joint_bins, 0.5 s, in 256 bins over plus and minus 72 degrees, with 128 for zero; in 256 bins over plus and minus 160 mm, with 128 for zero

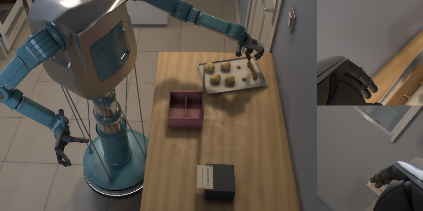R joints -46 29 -16 102 68 73 51, 223 -376 137, 98 12 15, 11 -99 8, 96, tips 15 -12 123, 21 106 124, 4 106 125. L joints 38 38 -25 60 8 -65 45, 544 535 82, -11 19 -98, -75 -66 -4, 20, tips 15 -29 125, 21 -65 125, 4 -64 125. Torso joints 441. Base. Camera 987 -801 1309, -41 51 -76, 82 57 -5

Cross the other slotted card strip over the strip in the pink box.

128 128 128 128 128 128 128 255 128 128 128 128 128 128 128 128 128 129 122 126 111 123 142 131 53 128 128 128 128 128 128 128 128 128 128 128 128 128
